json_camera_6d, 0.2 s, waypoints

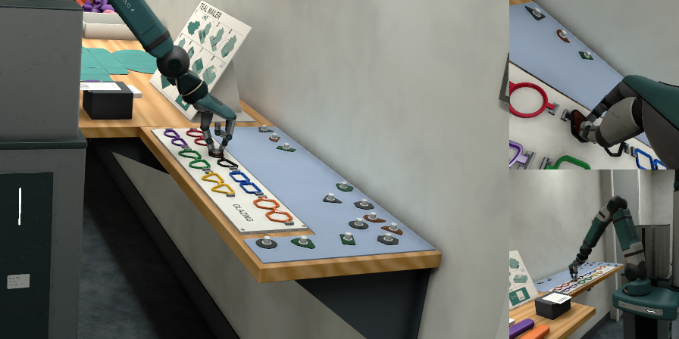R -90 -56 2034, -6 94 34, 98 0 19, 2, tips 15 34 125, 16 57 126, 6 45 64. Base. Camera 653, 11 -94 -33
{"arm": {"position": [-0.090, -0.056, 2.034], "rotation": [-0.177, -0.346, 0.921, 0.982, -0.001, 0.188], "gripper": 0.002, "thumb": [0.015, 0.034, 0.125], "index": [0.016, 0.057, 0.126], "middle": [0.006, 0.045, 0.064]}, "base": [0.000, 0.000, 0.000]}

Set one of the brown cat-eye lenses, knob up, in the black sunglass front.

{"arm": {"position": [-0.089, -0.056, 2.034], "rotation": [-0.176, -0.345, 0.922, 0.982, -0.001, 0.187], "gripper": 0.000, "thumb": [0.015, 0.034, 0.124], "index": [0.016, 0.057, 0.125], "middle": [0.006, 0.044, 0.064]}, "base": [0.000, 0.000, 0.000]}
